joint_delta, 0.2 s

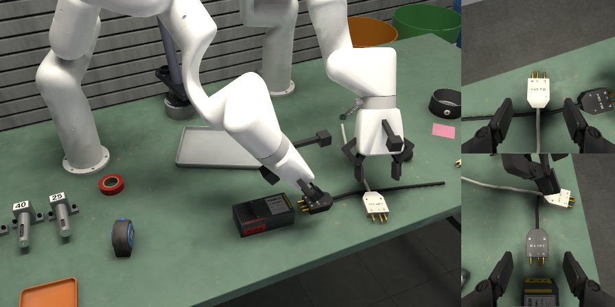R joints 57 28 -25 113 77 33 -102, 539 44 89, 16 57 -81, 96 -27 0, 75. L joints 37 21 -20 125 70 13 -76, 609 195 91, 44 -26 -86, -50 -87 0, 75. Camera 1045 -472 774, -65 40 -64, 55 84 -3

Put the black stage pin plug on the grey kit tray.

R492530516482526493483500 L482536523474542495464500
